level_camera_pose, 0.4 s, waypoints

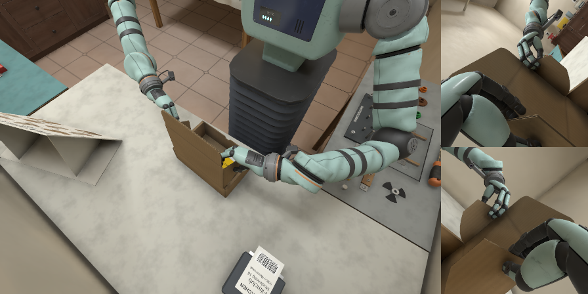R -142 490 352, 25 81 -53, 45 -58 -68, 0, tips 13 37 100, 18 47 104, 4 48 104. L 7 492 232, -56 82 13, 76 58 -30, 32, tips 12 -6 104, 18 -50 106, 4 -51 105. Base. Camera 684, -2 87 49, 100 2 0
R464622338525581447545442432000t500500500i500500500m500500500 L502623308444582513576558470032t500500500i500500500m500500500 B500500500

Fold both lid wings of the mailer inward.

R465623338526581447545442432000t502521489i499478488m500492495 L502623308444581513576558470011t501497500i500508500m500508500
